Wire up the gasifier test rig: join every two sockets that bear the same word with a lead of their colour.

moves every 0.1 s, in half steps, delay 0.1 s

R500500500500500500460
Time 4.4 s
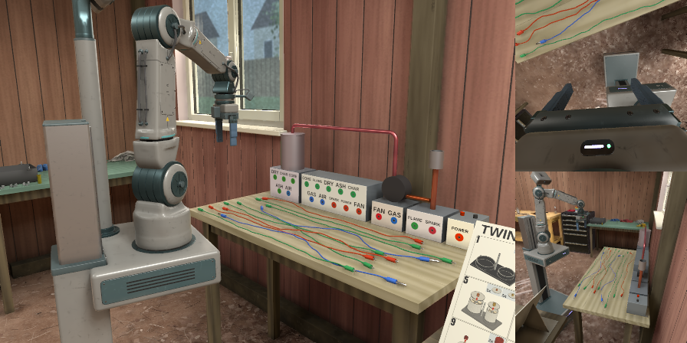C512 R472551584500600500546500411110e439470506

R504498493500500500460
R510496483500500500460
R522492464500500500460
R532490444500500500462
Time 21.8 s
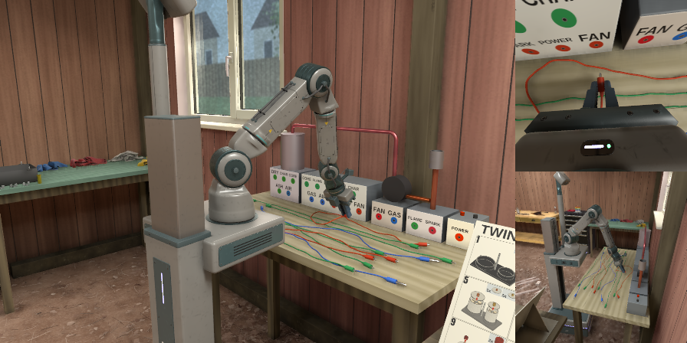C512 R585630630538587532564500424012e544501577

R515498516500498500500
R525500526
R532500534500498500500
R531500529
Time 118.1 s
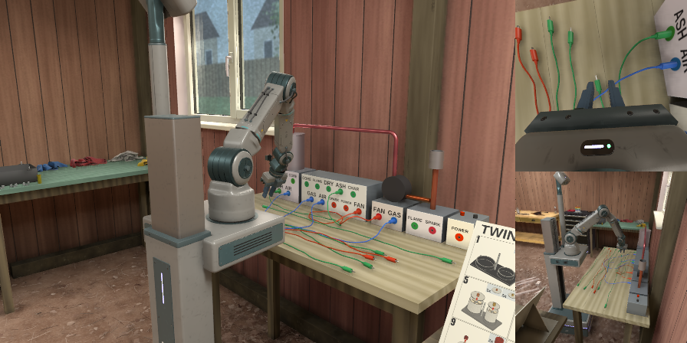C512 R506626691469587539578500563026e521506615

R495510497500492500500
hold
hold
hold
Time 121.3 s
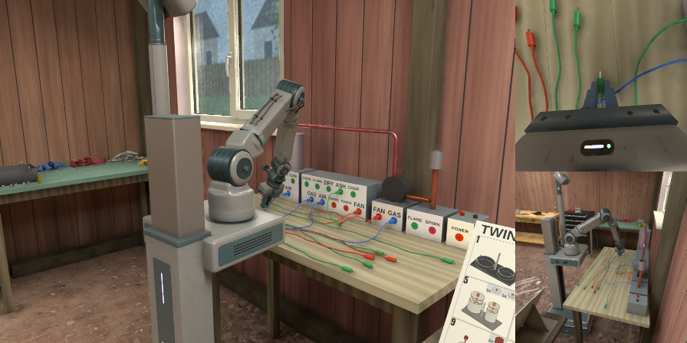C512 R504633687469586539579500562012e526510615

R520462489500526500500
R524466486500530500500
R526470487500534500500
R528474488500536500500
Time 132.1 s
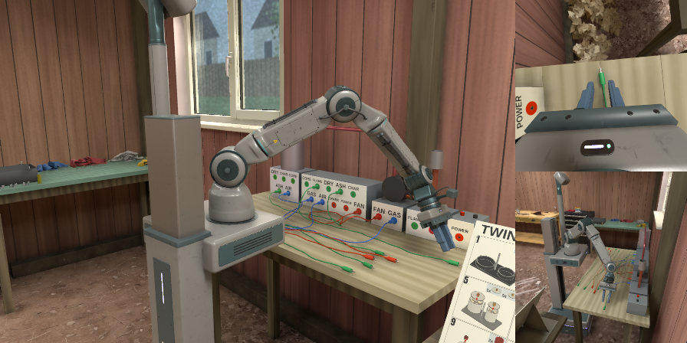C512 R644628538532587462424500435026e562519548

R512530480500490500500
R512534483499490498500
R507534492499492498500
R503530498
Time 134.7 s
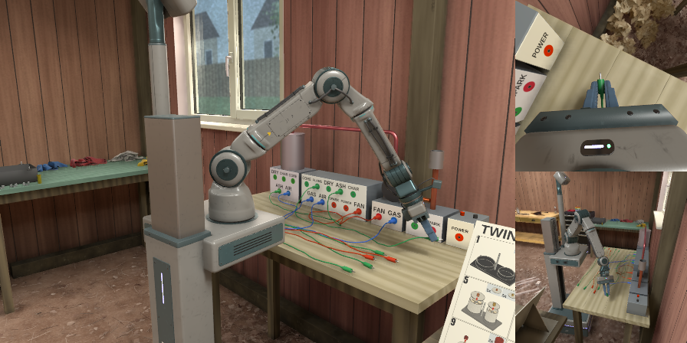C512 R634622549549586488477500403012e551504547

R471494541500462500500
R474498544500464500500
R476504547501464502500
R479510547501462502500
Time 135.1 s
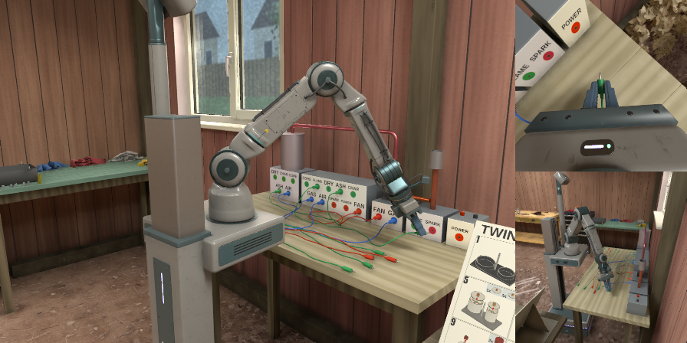C512 R628622558550586502505500400012e548500547

R483510549500462500500
R484512551502462499500
R487514551502462499500
R491514550500464500500
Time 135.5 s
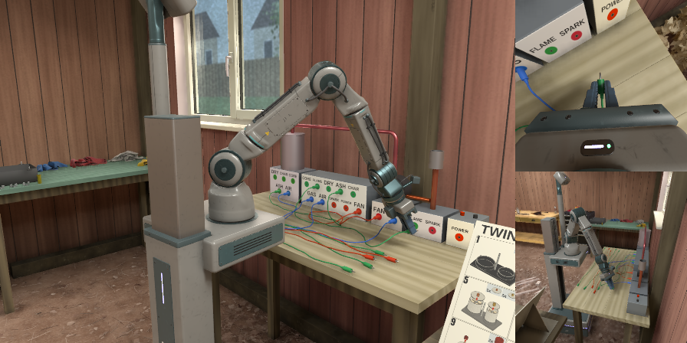C512 R625624569548586516533500406012e549503539

R495514552501464502500
R500516551501464502500
R502516547500466500500
R505516542500472500500
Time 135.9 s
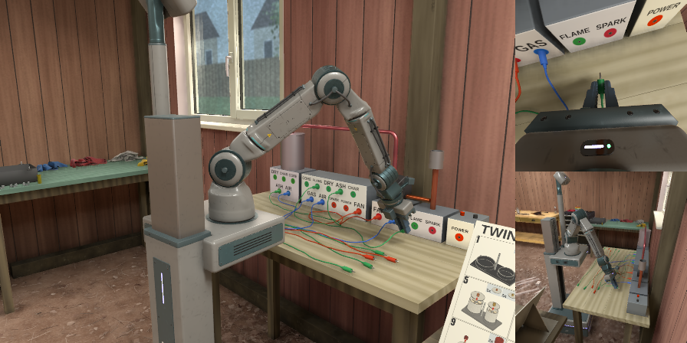C512 R624627580542586528556500417012e553506542

R509514537500478500500
R510510525500486500500
R508508517
hold
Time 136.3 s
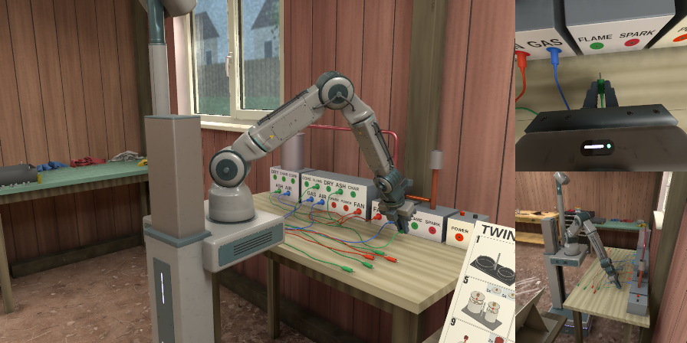C512 R626630585538586533565500424012e555509546

R501500504
hold
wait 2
R508498507
R517496515
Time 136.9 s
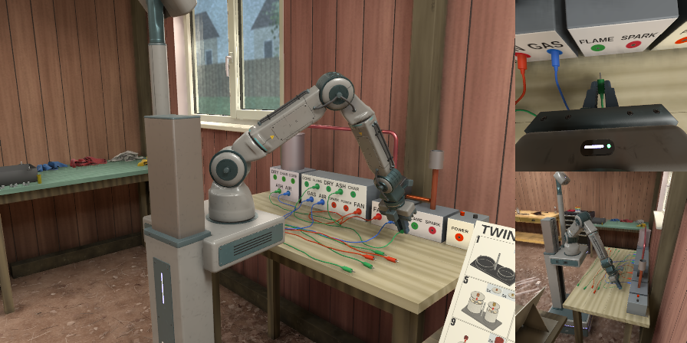C512 R626630586538586533565500424012e556509547

R527496525499498498500
R532496528
R530496525
R525498521
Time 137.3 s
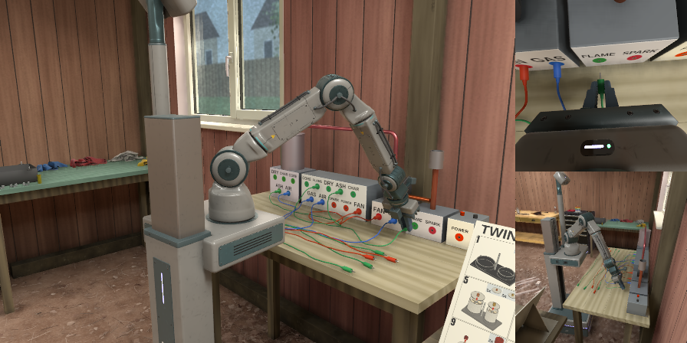C512 R632629591538586533566499425012e557511556

R519498518
R518500516502500499500
R518498516
R521498519503500495500
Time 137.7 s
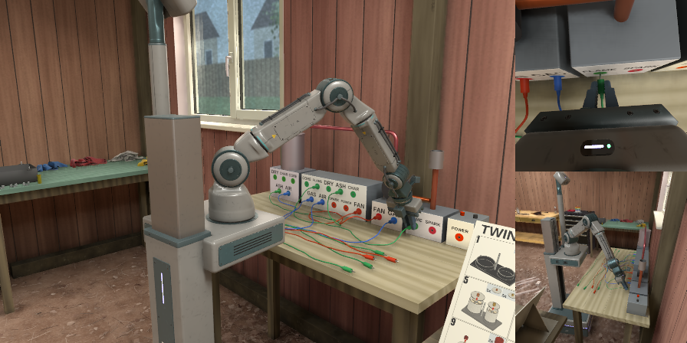C512 R636629595538586533566500425012e558513561

R519496518503500495500
R519496518506500495500
R525496521
R527496524
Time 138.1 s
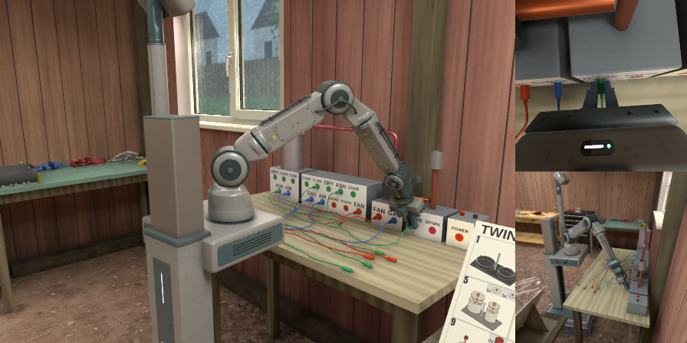C512 R637629596539586534565501424012e559515561

R527496524504498492500
hold
hold
hold
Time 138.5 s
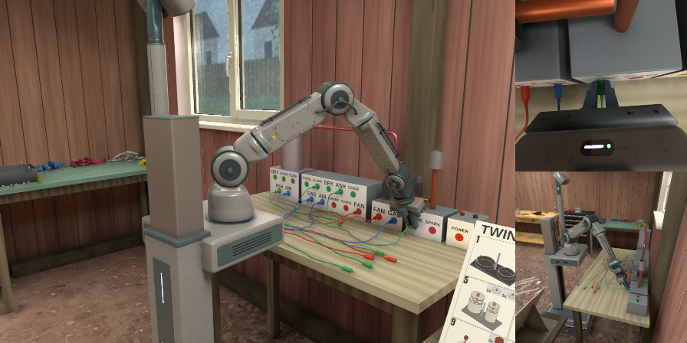C512 R638629596539586534566501424012e559515561

hold
R521496519502500493500
R515496516502500496500
R510496510500498497500
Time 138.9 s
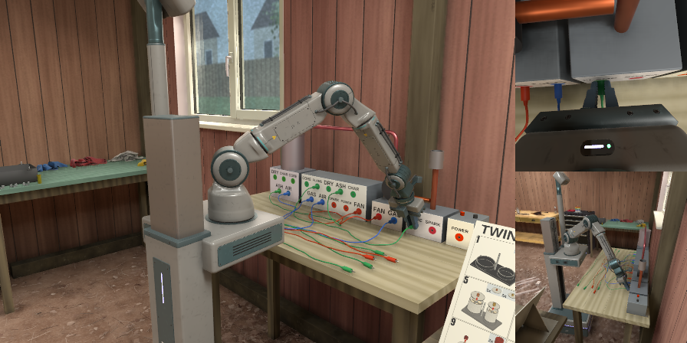C512 R638629596539586534565500424012e559514561

R504496505500498497500
R500496500500500500500
R496496498
R494496499500498500500
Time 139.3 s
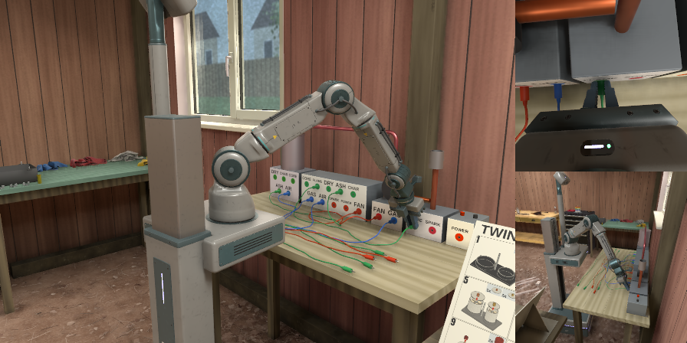C512 R638629596539586533565500424012e558514562

R496496498
hold
R496496498500500500500
R496496498500500500510
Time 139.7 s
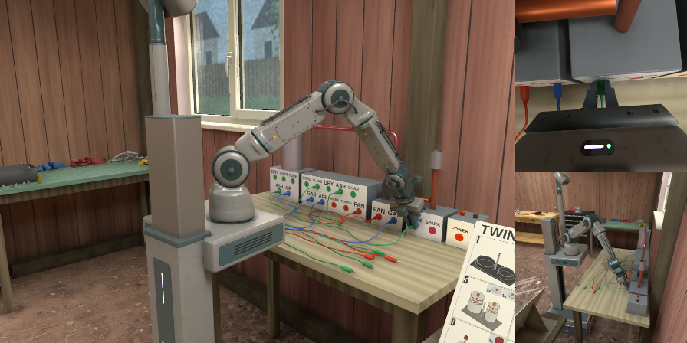C512 R638629596539586533566499425012e558514561

hold
hold
hold
R497502502500500500504
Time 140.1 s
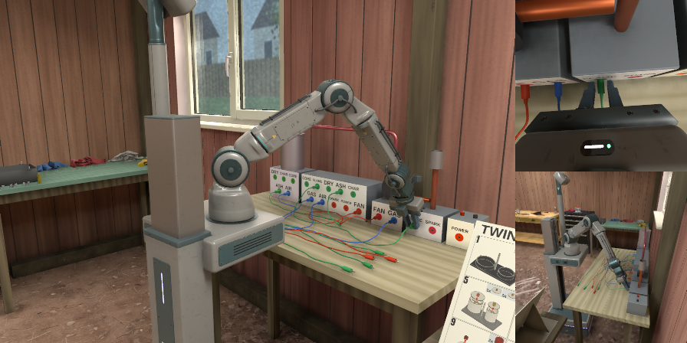C512 R637629595539586533566499425022e558513561

R493498498
R488492492e493488501
R479484481500504500500e485478491
R470478472500508500500
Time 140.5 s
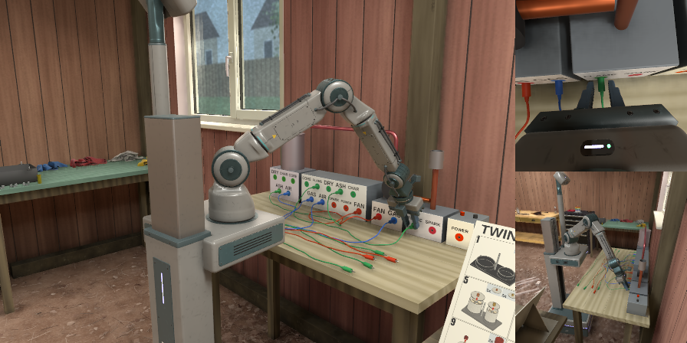C512 R635628594539586533565499424026e556511560

R462474459500516500500
R454474452501524502500
R450478450501532502500
R453482450498536501500
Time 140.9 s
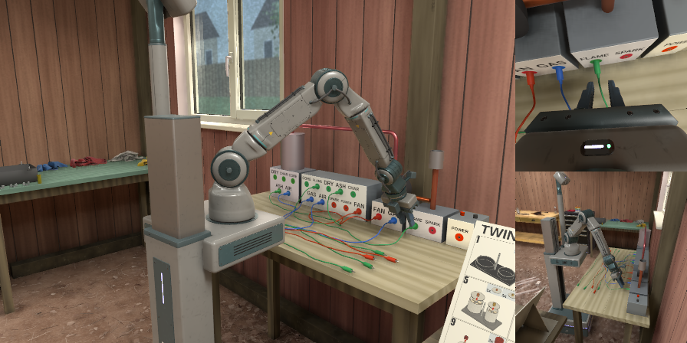C512 R627623585543586528554500416026e550502551

R456488451498536501500
R460492455500536500500
R463494453500536500500
R465496456500536500500e483490462
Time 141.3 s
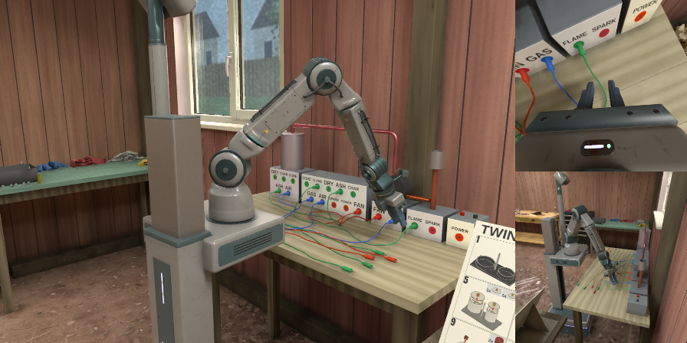C512 R618620575549586515529500404026e545498541

R465498459500536500500e486492470
R464498457500536500500e485490478
R462498456500536500500e484488487
R460500455500536500500e487490490
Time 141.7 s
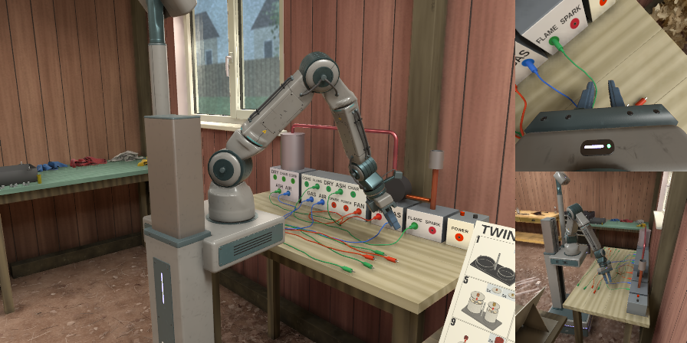C512 R610619566551586501503500400026e541495536

R460502453500538500500e487490490
R459502451501538502500e488492491
R456504451501536502500e487492493
R453506450500536500500e489494493
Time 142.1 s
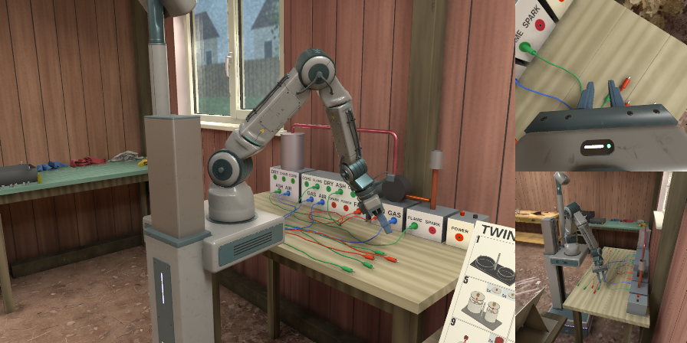C512 R602620555549586488475501403026e538493534

R454508452498536501500e492496493
R456508451498536501500e494498492
R456510451500536500500e497500490
R457512452500536500500e500502490
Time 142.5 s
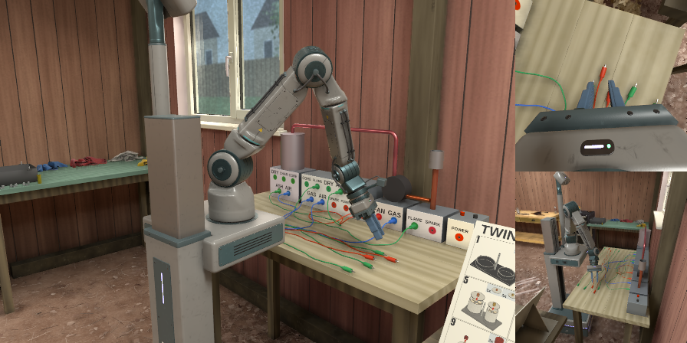C512 R592622545544586475450500413026e537493532

R461516454500536500500e504508489
R464520457500534500500e507512487
R470520462498528501500e512514486
R478520469498520501500
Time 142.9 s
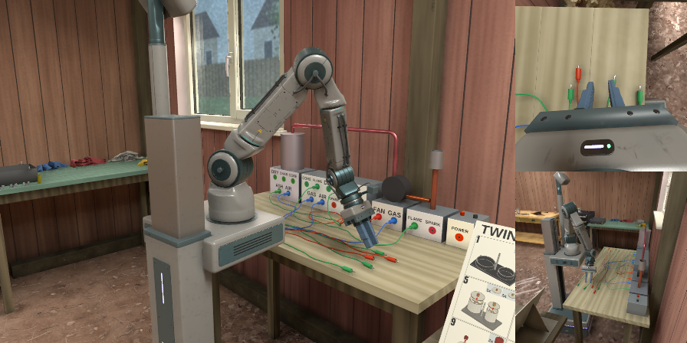C512 R584625535536586465430501429026e538495529

R488516479500512500500
R493512488500506500500
R496506495
hold
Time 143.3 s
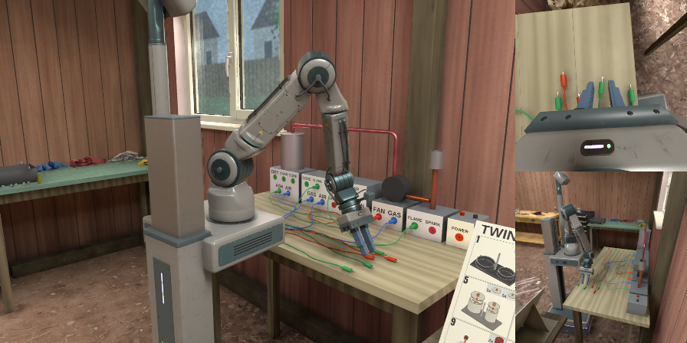C512 R581628531533586462424500435026e540497527

hold
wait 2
R500510503500500500504
R502522506
R502532506
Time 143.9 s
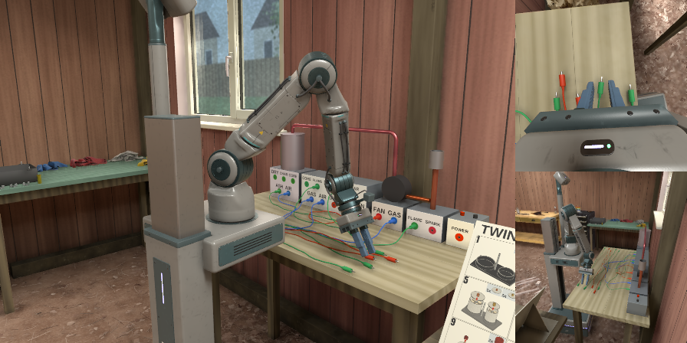C512 R581630531533586462424500435030e542499527

R501536507
R499532506
R500526503
R500518500
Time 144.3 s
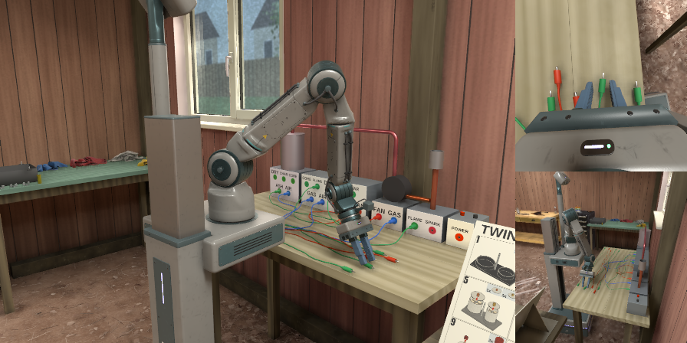C512 R582637533533586462424500435030e548505526

R500512500
hold
R500508500501500502470
Re503508490
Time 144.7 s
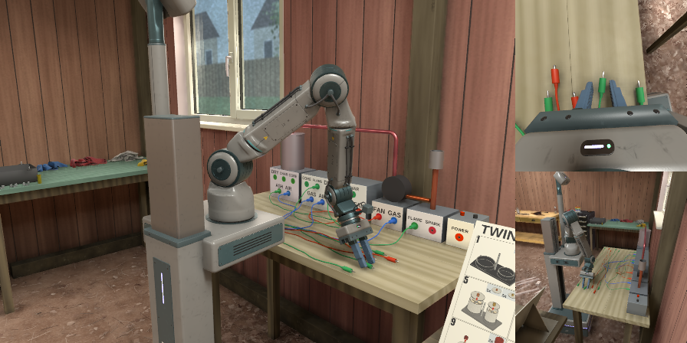C512 R582638533533586462424501435030e548506526

hold
R498508497500500503500
hold
hold
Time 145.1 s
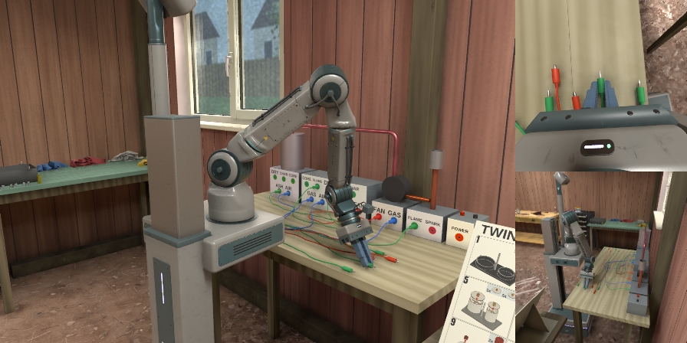C512 R582638533533586462424501435012e548506525

R497502500501500502504
R495492504
R496472514498496501500
R494450528500494500500
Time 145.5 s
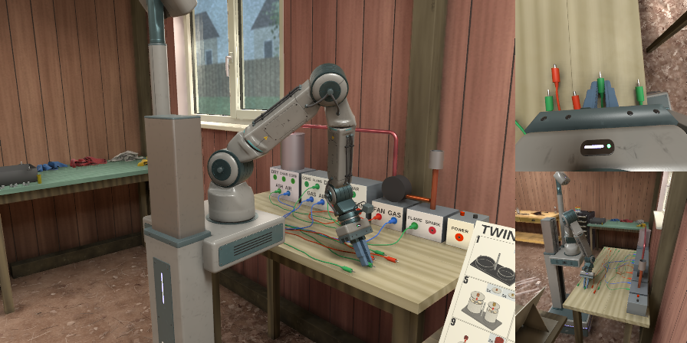C512 R581635534533587463425500434012e546503527

R494434543500488500500e453440534
R493424556500482500500e443436540
R493424572500478500500e440438547
R490430584500476500500
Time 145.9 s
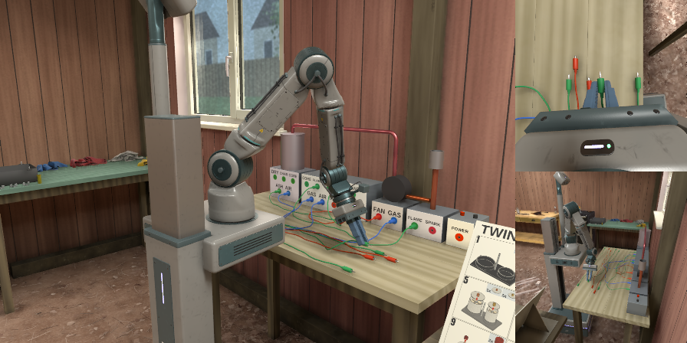C512 R579620546538587467434500425012e535490536

R486444592500474500500
R483456598501472502500
R479472603501472502500
R476484608500470500500e496494537
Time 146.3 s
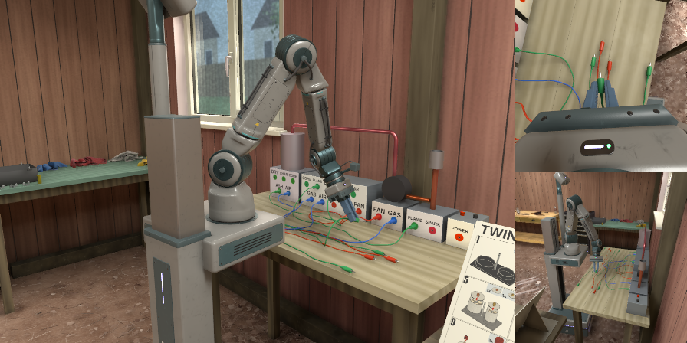C512 R576610567543587475450500413012e526483546

R473492611500468500500e506502533
R470496610500468500500e511506537
R464500610500468500500e512508541
R462500609500468500500e513510543
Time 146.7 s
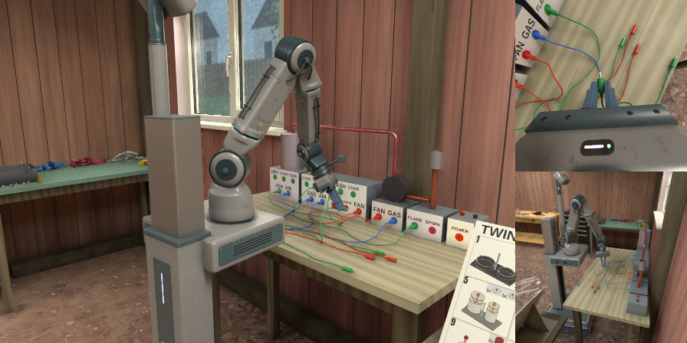C512 R569609590548586485472500404012e528484555

R458500608501466502500e513510543
R453500606501466502500e513512543
R451500605502466499500e513514546
R451502605502466499500e513516548
